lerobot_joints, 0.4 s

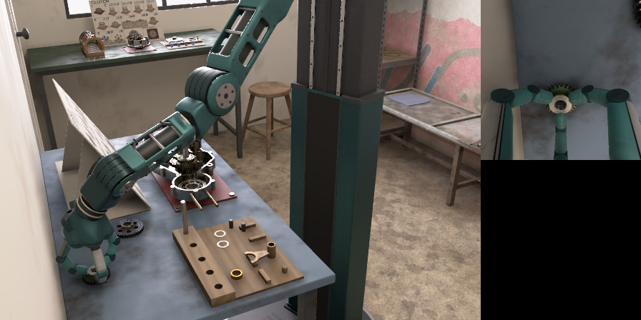R joints 0 36 38 -35 -48 -120, 606 -50 807, 0 0 -100, -74 67 0, 27, tips 0 -23 135, 19 11 135, -19 11 135. Torso joints 761. Base. Camera 933 766 1451, -61 -67 -43, -73 68 -3
{"j1.pos": 0.2, "j2.pos": 36.3, "j3.pos": 38.0, "j4.pos": -35.5, "j5.pos": -48.0, "j6.pos": -120.2, "grip.pos": 19, "thumb_x.pos": 0.0, "thumb_y.pos": -22.6, "thumb_z.pos": 134.9, "index_x.pos": 18.6, "index_y.pos": 10.8, "index_z.pos": 135.1, "middle_x.pos": -19.0, "middle_y.pos": 11.0, "middle_z.pos": 135.0, "t1.pos": 761.3, "forward.pos": 0.0, "left.pos": 0.0, "turn_left.pos": 0.0}

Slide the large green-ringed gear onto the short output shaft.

{"j1.pos": 0.2, "j2.pos": 36.3, "j3.pos": 37.6, "j4.pos": -35.8, "j5.pos": -47.5, "j6.pos": -119.7, "grip.pos": 9, "thumb_x.pos": 0.0, "thumb_y.pos": -14.7, "thumb_z.pos": 130.3, "index_x.pos": 6.0, "index_y.pos": 3.6, "index_z.pos": 127.3, "middle_x.pos": -6.7, "middle_y.pos": 3.9, "middle_z.pos": 127.3, "t1.pos": 777.0, "forward.pos": 0.0, "left.pos": 0.0, "turn_left.pos": 0.0}
